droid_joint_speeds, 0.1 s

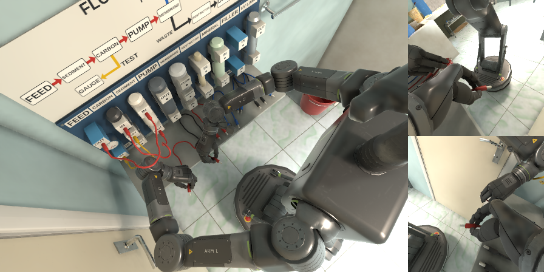R joints 57 12 -77 81 -89 60 158, 357 113 58, -36 6 -93, 9 100 2, 6, tips 14 33 124, 25 53 125, 7 56 125, -10 43 56, -22 42 51. L joints 57 43 -73 73 -77 97 80, 381 270 24, -18 14 -97, 65 76 0, 7, tips 15 -36 124, 24 -58 126, 6 -58 125, -10 -42 56, -22 -42 51. Torso joints 378. Base. Camera 151 279 972, 31 -23 -92, -79 -61 -11

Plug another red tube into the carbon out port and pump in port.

[0.20, 0.07, -0.23, 0.66, -0.65, -0.12, -0.27, 1.00, 0.000, 0.000, 0.000, 0.000, 0.000, 0.000, 0.000, 0.000, 0.000, 0.000, 0.000, 0.000, 0.000, 0.000, 0.000, -0.44, 0.99, 0.33, 1.36, -0.11, -0.91, -1.15, 1.00, 0.000, 0.000, 0.000, 0.000, 0.000, 0.000, 0.000, 0.000, 0.000, 0.000, 0.000, 0.000, 0.000, 0.000, 0.000, 0.000, 0.000, 0.000, 0.00]
